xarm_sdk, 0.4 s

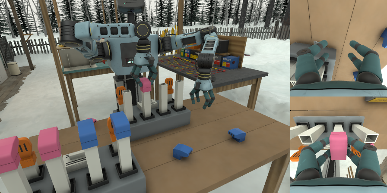R 442 -87 257, -1 -1 -100, 1 -100 1, 34, tips 19 -25 130, 19 25 131, -19 25 131, -19 -25 130. L 503 198 110, -1 0 -100, 98 18 -1, 52, tips 19 34 131, 19 -34 131, -19 -34 131, -19 34 131. Base. Camera 1124 -362 505, -85 34 -40, 39 92 -4
right.set_servo_cartesian([441.7, -87.5, 257.1, 179.2, 0.7, 0.5])
right.set_gripper_position(259)
right.move_thumb(18.7, -25.3, 129.8)
right.move_index(18.6, 24.9, 130.7)
right.move_middle(-18.6, 25.0, 130.7)
right.move_ring(-18.6, -25.2, 130.4)
left.set_servo_cartesian([502.8, 197.9, 110.0, -179.6, -0.1, 100.2])
left.set_gripper_position(396)
left.move_thumb(18.5, 34.0, 131.0)
left.move_index(18.6, -34.2, 130.9)
left.move_middle(-18.6, -34.2, 130.9)
left.move_ring(-18.6, 33.9, 131.1)
base.move(0.0, 0.0, 0.0)

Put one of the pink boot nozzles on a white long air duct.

right.set_servo_cartesian([442.5, -87.9, 254.3, 179.4, 0.5, 0.6])
right.set_gripper_position(244)
right.move_thumb(18.7, -25.9, 129.9)
right.move_index(18.6, 26.5, 130.7)
right.move_middle(-18.6, 26.5, 130.7)
right.move_ring(-18.6, -25.8, 130.5)
left.set_servo_cartesian([502.7, 198.0, 110.0, -179.6, -0.2, 100.1])
left.set_gripper_position(400)
left.move_thumb(18.6, 34.2, 131.0)
left.move_index(18.6, -34.6, 130.9)
left.move_middle(-18.6, -34.0, 131.5)
left.move_ring(-18.6, 33.9, 131.2)
base.move(0.2, 0.1, 0.0)
